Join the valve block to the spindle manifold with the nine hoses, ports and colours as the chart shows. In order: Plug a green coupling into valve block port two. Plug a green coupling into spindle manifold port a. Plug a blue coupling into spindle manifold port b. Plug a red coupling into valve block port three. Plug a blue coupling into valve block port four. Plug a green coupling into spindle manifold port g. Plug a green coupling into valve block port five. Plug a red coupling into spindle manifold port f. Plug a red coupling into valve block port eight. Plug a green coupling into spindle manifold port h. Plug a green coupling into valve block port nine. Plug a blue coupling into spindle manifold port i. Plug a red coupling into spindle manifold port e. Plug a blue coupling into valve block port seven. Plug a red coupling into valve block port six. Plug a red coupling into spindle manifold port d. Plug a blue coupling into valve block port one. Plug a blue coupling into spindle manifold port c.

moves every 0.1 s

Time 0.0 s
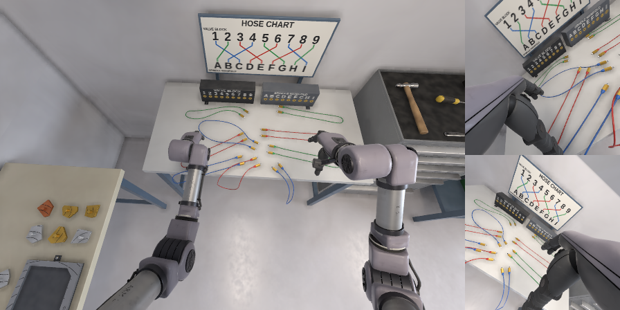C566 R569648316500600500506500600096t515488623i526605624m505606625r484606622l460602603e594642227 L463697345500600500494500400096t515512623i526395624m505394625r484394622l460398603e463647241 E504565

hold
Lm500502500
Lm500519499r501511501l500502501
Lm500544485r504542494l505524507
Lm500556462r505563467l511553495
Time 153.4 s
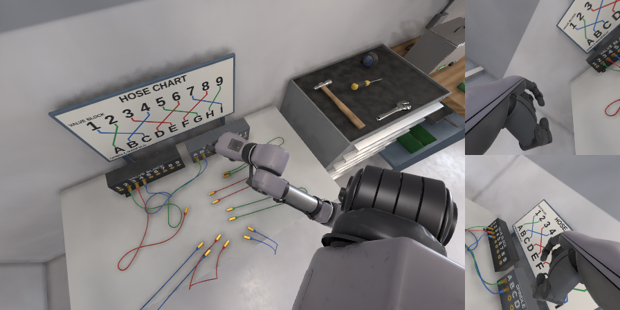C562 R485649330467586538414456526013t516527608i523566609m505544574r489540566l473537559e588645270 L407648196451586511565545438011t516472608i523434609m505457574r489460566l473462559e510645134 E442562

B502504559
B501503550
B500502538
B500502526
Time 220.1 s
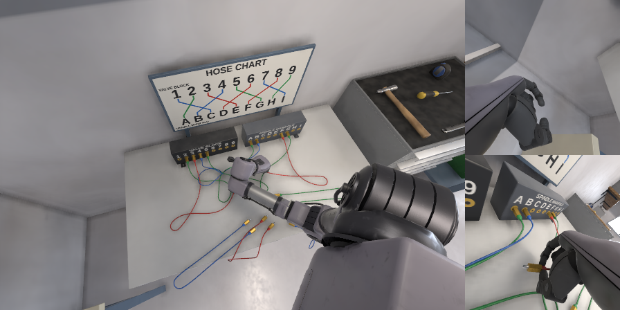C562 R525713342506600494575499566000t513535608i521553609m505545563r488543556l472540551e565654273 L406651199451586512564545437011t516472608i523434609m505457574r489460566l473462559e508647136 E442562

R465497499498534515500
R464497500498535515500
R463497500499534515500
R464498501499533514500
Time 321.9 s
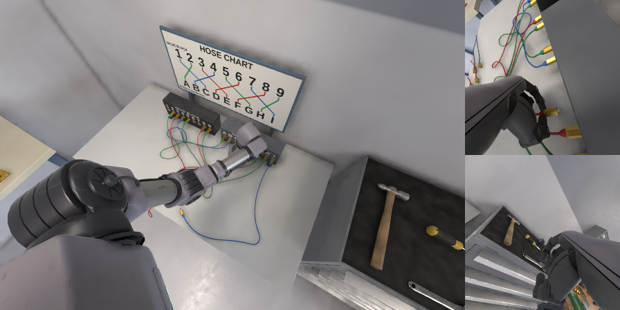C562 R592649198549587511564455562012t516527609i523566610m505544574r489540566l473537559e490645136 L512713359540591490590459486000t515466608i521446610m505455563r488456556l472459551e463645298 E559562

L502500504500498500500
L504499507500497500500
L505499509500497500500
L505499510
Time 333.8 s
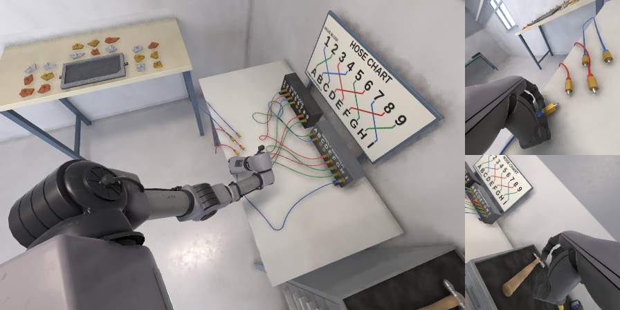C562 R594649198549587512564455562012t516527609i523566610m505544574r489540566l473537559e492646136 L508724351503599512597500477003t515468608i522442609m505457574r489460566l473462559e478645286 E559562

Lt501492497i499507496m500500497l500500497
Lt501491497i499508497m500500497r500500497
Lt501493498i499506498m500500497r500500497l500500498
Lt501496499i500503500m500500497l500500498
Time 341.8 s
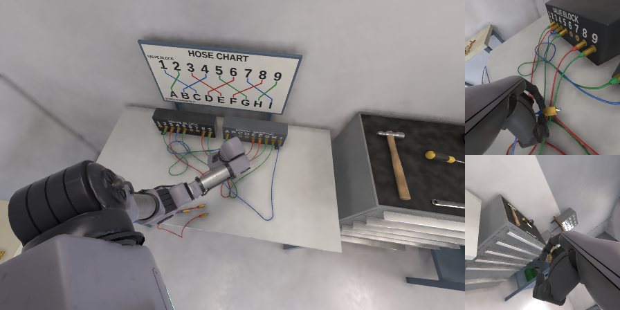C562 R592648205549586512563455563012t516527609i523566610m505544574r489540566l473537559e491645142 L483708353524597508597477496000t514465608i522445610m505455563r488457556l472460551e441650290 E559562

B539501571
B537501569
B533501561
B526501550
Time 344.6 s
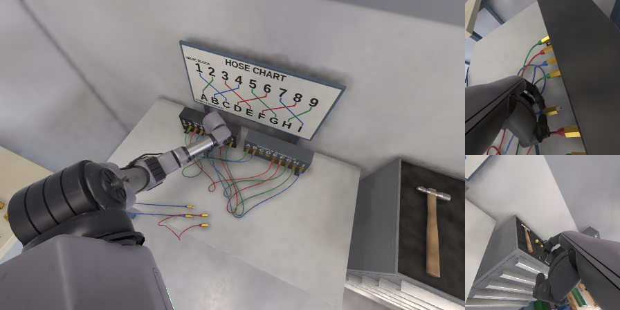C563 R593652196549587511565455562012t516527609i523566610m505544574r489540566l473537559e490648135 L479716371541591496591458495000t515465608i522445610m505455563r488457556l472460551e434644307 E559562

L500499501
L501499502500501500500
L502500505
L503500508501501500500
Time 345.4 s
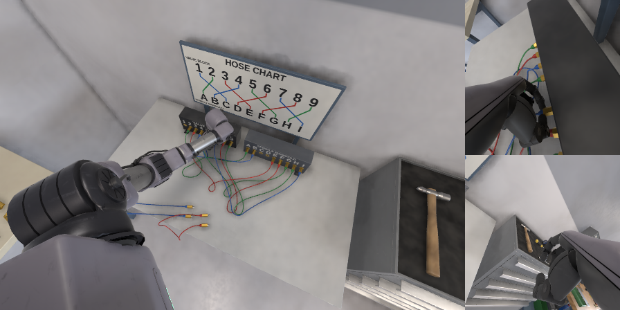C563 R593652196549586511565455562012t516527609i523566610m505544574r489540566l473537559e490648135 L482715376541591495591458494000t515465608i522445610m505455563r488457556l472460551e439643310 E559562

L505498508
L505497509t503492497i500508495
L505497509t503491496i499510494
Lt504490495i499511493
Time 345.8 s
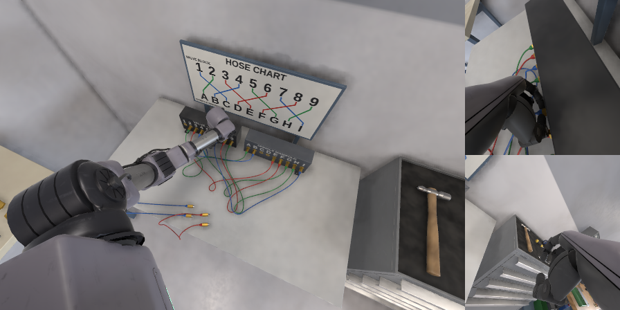C563 R593652196549587511565456562012t516527609i523566610m505544574r489540566l473537559e490648135 L482716377541591495591459494000t514464607i522444610m505455563r488457556l472460551e442643311 E559562

Lt504489495i499512492
Lt505488494i499513491
Lt505487494i499514491
Lt505485493i499516490
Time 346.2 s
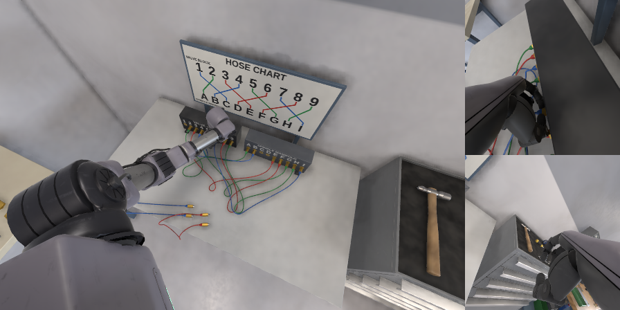C563 R593652196549587511565456562012t516527609i523566610m505544574r489540566l473537559e490648135 L482716377541591495591459494000t514463607i522445609m505455563r488457556l472460551e442643311 E559562

L505496507t506482491i499519487
L506495509t506482490i499520486
L508495511t506482490
L510494514
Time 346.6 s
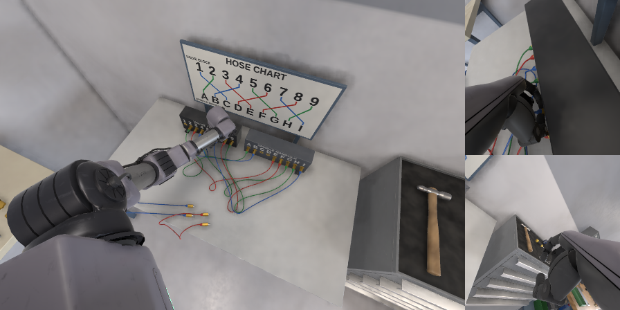C563 R593652196549587511565456562012t516527609i523566610m505544574r489540566l473537559e490648135 L482716378541591495591459495000t513462607i522444609m505455563r488457556l472460551e443642312 E559562

L512493516
L513491518
L511492516t508484492
L508493513
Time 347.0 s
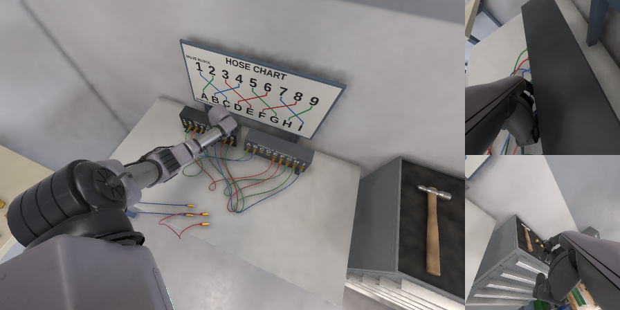C562 R594650196549587511565456562012t516527609i523566610m505544574r489540566l473537559e492647135 L485714380541591495591459495000t509460606i522443611m505455563r488457556l472460551e447640313 E559562

hold
L508492513
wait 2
L506494510
L504495507
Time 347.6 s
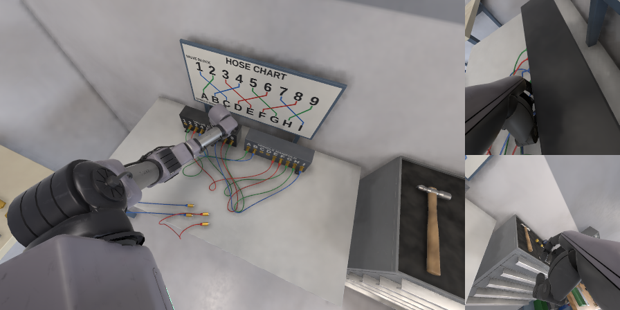C562 R594650196549587511565456562012t516527609i523566610m505544574r489540566l473537559e492647135 L485714380541591495591459495000t508460606i522443611m505455563r488457556l472460551e447640313 E559562

L502497503
L499499499
L498500497
L497501495
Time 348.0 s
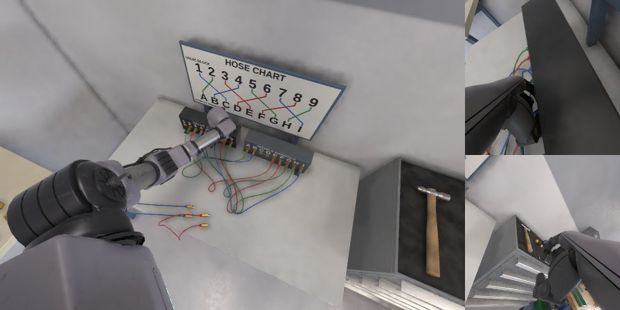C563 R593652196549587511565455562012t516527609i523566610m505544574r489540566l473537559e490648135 L483716379542591496591458494000t510461606i522444611m505455563r488457556l472460551e443642311 E559562

L497501495500501500500
hold
hold
hold
Lt505483490
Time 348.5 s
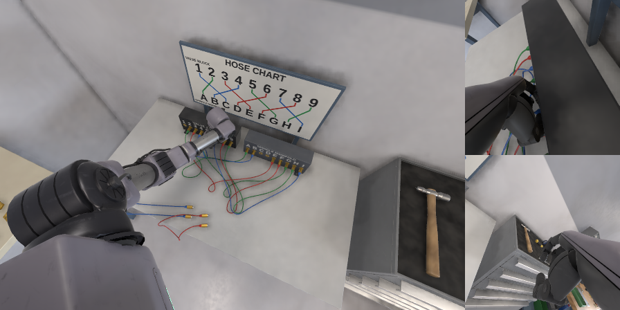C563 R593652196549586511565455562012t516527609i523566610m505544574r489540566l473537559e490648135 L483716379542591496591458493000t512461606i522444611m505455563r488457556l472460551e442643311 E559562

L498502497
L497502496
hold
hold
L498501497t504488494i499516489
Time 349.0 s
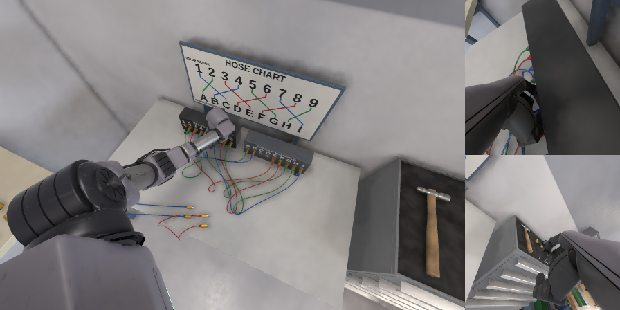C563 R593652196549586511565455562012t516527609i523566610m505544574r489540566l473537559e490648135 L483716379542591496591458493000t511461606i522444611m505455563r488457556l472460551e442643311 E559562

L499501498t501496498i499506497
Lt500501500i500500501
Li500499500
L499500498
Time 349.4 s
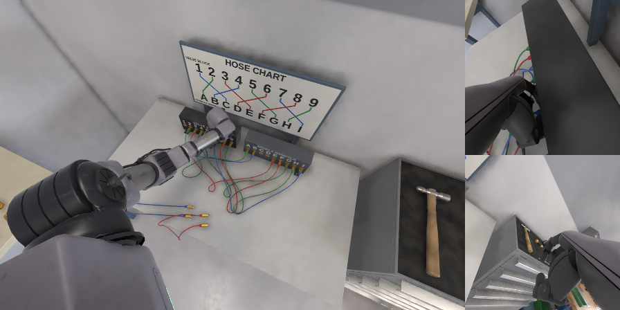C563 R593652196549586511565455562012t516527609i523566610m505544574r489540566l473537559e490648135 L483716378542591496591458493000t511464607i522443612m505455563r488457556l472460551e442643311 E559562

Lt500500499i500499499
Lt500502500i500498499
Lt500504500i500496499
Lt500504500
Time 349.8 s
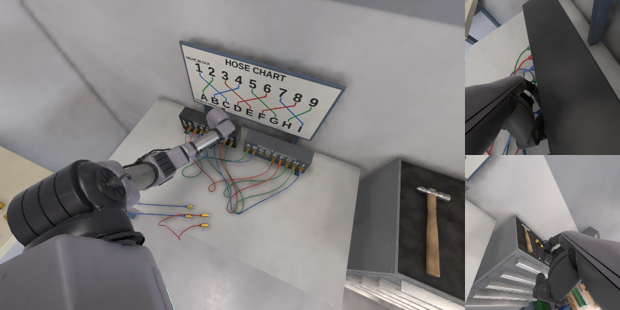C563 R593652196549587511565455562012t516527609i523566610m505544574r489540566l473537559e490648135 L483716378541591496591458493004t511466606i522439611m505455563r488457556l472460551e442643311 E559562

Lt501502501m500501502r500501502l500501502
L499498500t503501501m500501506r500502506l500501504
L497495499t504500501i500500499m500500507r500503507l500501504
L494489496t503501501m500500506r500502506l500501505
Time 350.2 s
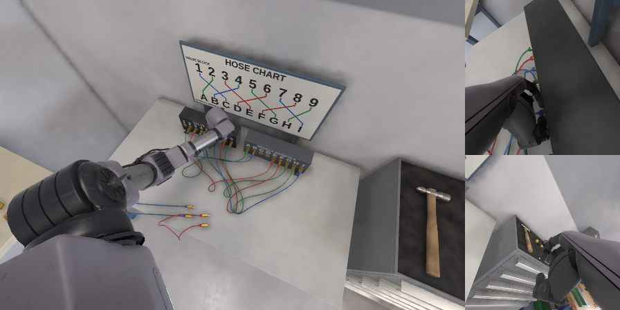C563 R593652196549587511565455562012t516527609i523566610m505544574r489540566l473537559e490648135 L482715378541591496591458493005t514468607i522438610m505456569r489460562l473461555e441643311 E559562

L492483492t502502501m500500506r500501505l500501504
L488479484500502500500t501505501i500496500l500501504
L486478475501505501500l500501502
L483482464503511502500m500500501
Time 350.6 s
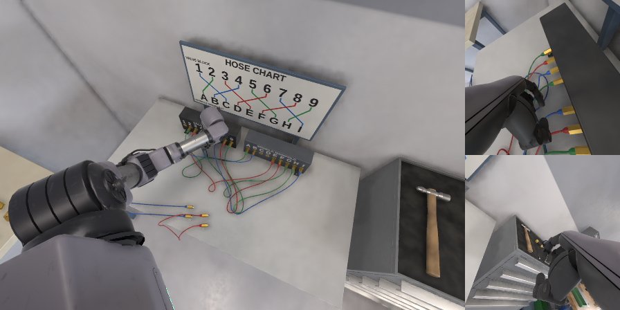C563 R593652196549587511565455562012t516527609i523566610m505544574r489540566l473537559e490648135 L477706370540592496591460488011t515472608i523435610m505456573r489460566l473462559e428641309 E559562

L481489457505516503500
L479497452506521503500
L479501451506524504500
L478503449507525505500
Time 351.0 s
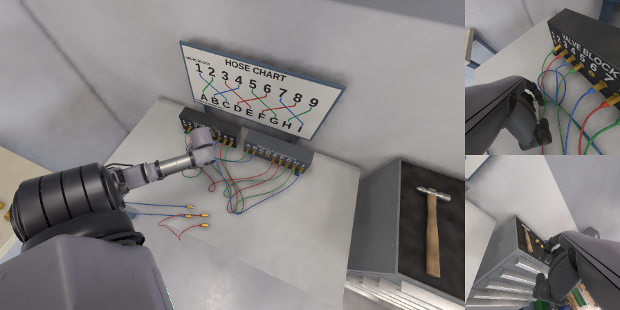C563 R593652196549587511565455562012t516527609i523566610m505544574r489540566l473537559e490648135 L468704351533594493584467457012t515473609i523434610m505456574r489460566l473462559e409641297 E559562

L479503449508525505500
L479503451507524504500
L479504452507524504500
L479504452508524504500
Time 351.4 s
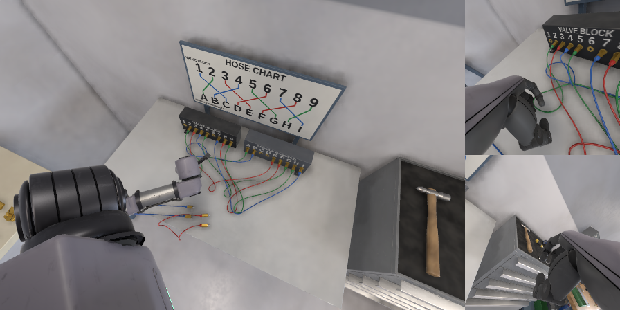C563 R593652196549587511565455562012t516527609i523566610m505544574r489540566l473537559e490648135 L459705331525597493566478428012t515473609i523434610m505456574r489460566l473462559e397640274 E559562

L479504450508525504500
L478503449508525504500
L478503449508525504500
L479504451508524504500
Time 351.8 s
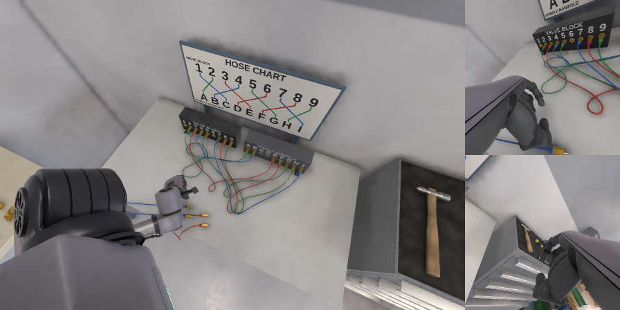C563 R593652196549587511565455562012t516527609i523566610m505544574r489540566l473537559e490648135 L449706311516599497538491408012t515473609i523434610m505456574r489460566l473462559e390632245 E559562

L480506454508522504500
L483509465506518503500
L487512477504513502500
L493514492502507500500
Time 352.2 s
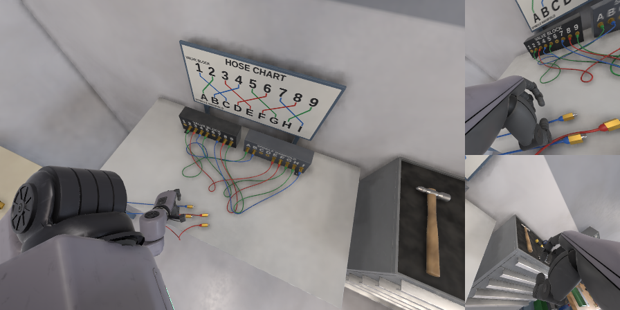C563 R593652196549587511565455562012t516527609i523566610m505544574r489540566l473537559e490648135 L443710298511599502516500401012t515473609i523434610m505456574r489460566l473462559e387621229 E559562

L496514500
L498511503
L499507503
hold
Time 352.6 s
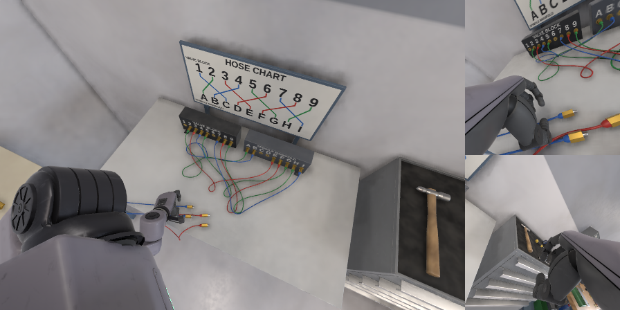C563 R593652196549587511565455562012t516527609i523566610m505544574r489540566l473537559e490648135 L442714299512599502515500401012t515473609i523434610m505456574r489460566l473462559e386622231 E559562

L500501501
L500501500
hold
L500500500
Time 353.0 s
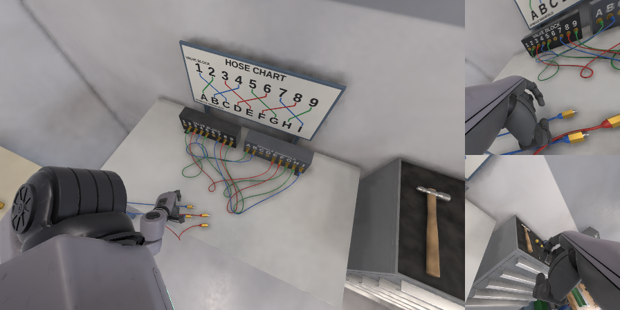C563 R593652196549587511565455562012t516527609i523566610m505544574r489540566l473537559e490648135 L442714299512599502515500401012t515473609i523434610m505456574r489460566l473462559e386623231 E559562

L500497500500500501500
L501494499500499501500
L501491499500497502500
L501489499499496502500
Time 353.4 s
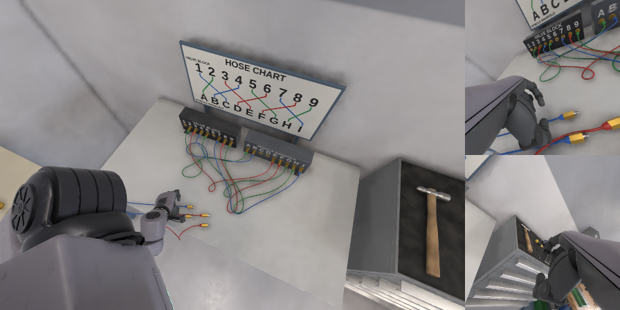C563 R593652196549586511565455562012t516527609i523566610m505544574r489540566l473537559e490648135 L442712299510599502518500402012t515473609i523434610m505456574r489460566l473462559e387622230 E559562

L501490500
L501492500500498501500
hold
hold
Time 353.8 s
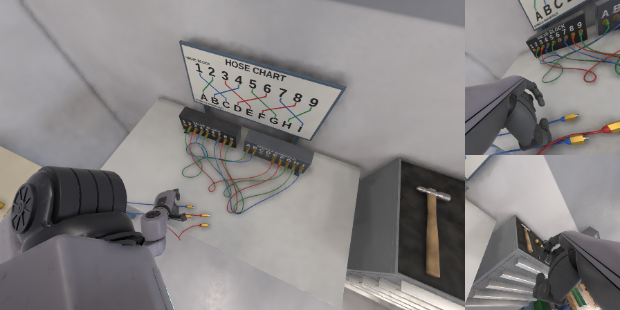C563 R593652196549586511565455562012t516527609i523566610m505544574r489540566l473537559e490648135 L443709299509600502520500402012t515473609i523434610m505456574r489460566l473462559e388622228 E559562

hold
L500500500
B500499500
B503491498
B508477494
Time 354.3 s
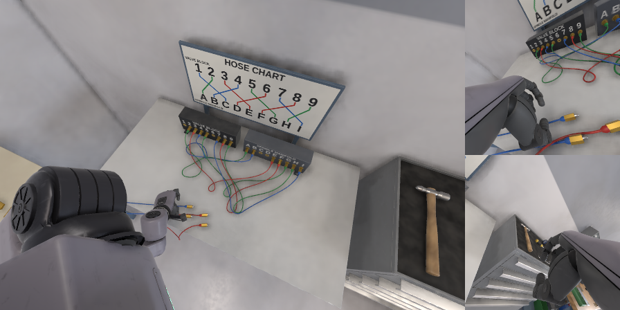C563 R593652195549587511565456562012t516527609i523566610m505544574r489540566l473537559e490648135 L443709299509600502520500402012t515473609i523434610m505456574r489460566l473462559e388622228 E559562

B513463491
B515457490
B513463492
B508477495
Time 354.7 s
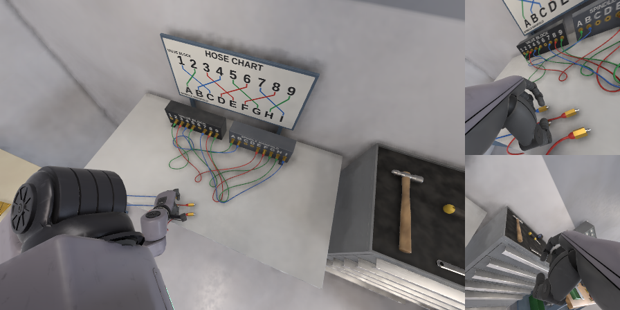C562 R595650197549586511564455562012t516527609i523566610m505544574r489540566l473537559e491647137 L445707299509600502521500402012t515473609i523434610m505456574r489460566l473462559e389620229 E559562

hold
hold
hold
hold
